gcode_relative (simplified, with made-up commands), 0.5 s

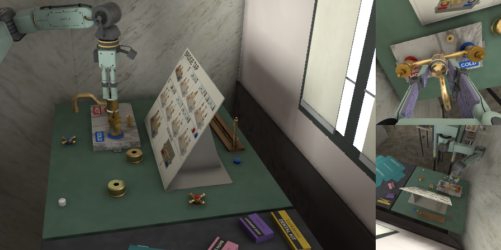R 586 193 897, 0 0 -100, -26 -97 0, 38. Base. Camera 504 -1125 1456, 22 86 -46, 97 -24 2

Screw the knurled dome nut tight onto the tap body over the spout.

G91 G1 X0.3 Y-0.1 Z-0.1 A0.0 B0.0 C56.8 S38.1
